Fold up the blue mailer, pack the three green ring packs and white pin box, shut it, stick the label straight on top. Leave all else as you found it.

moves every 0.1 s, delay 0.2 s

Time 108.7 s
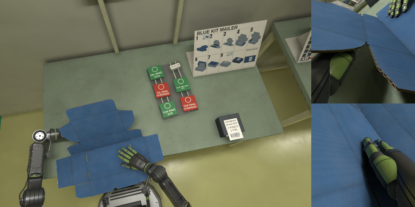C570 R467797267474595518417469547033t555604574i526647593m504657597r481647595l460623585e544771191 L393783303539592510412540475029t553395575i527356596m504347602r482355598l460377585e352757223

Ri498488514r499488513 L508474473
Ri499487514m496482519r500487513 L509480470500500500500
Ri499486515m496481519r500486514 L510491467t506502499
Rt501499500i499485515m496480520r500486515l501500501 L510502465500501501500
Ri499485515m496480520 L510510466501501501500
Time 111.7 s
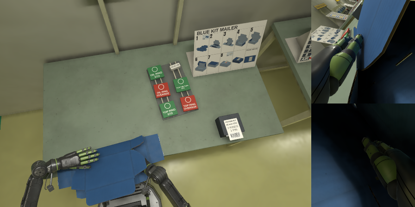C570 R467796267473595518418468547030t556604575i527643597m505654602r482644599l460623585e544771190 L402781270535591522410539482030t555396575i527356596m504347602r482355598l460377585e342767191

Rr502488512 L488488544490497497500t506504501
Ri499484514r502488511 L487496545494498499500
L486509542498499500500t500500501
Rr502488511 L486520537t499499500
L486530529t497498499
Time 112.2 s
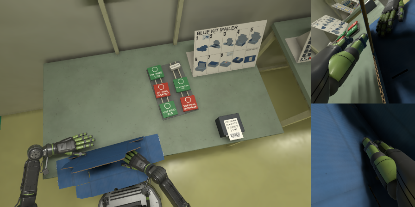C570 R467796267473595518418468547030t556604575i527643597m505654601r483644599l460623585e544771190 L396777288538592511412540474035t563401576i527356596m504347602r482355598l460377585e344762207

Ri498484513r501489510 L485534522t494496498
L491523512
Lt496497499
Rr502490510 L501500501
hold
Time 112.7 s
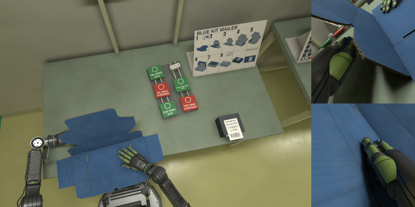C570 R466796267474595519418468547030t556604575i527643597m505654601r482644598l460623585e545771190 L389791298538592511412540474030t556397575i527356596m504347602r482355598l460377585e350760217

Lt500500499
Ri499485514m495470523
L501501503t499500500
L502501504t499499500
Ri498483515m494470523r502490510 L502500504t498499500
hold
